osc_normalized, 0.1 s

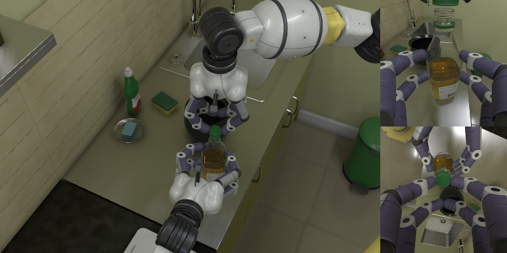R 691 32 336, 5 -4 -100, 75 66 1, 30, tips 29 -28 234, 29 28 234, -29 11 228, -29 -10 228. L 668 61 187, 48 -83 -29, -87 -50 0, 72, tips 29 47 234, 29 -51 234, -29 -48 234, -29 50 234. Camera 111 616 1302, 49 -41 -77, -66 -75 -2

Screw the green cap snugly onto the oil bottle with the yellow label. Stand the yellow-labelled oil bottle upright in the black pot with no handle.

[0.007, 0.001, -0.006, 0.000, 0.000, 0.000, 0.85, 0.000, 0.000, 0.000, 0.000, 0.000, 0.000, 0.000, 0.000, 0.000, 0.000, 0.000, 0.000, 0.000, 0.000, 0.000, 0.000, 0.000, 0.000, 0.43, 0.000, 0.000, 0.000, 0.000, 0.000, 0.000, 0.000, 0.000, 0.000, 0.000, 0.000, 0.000]
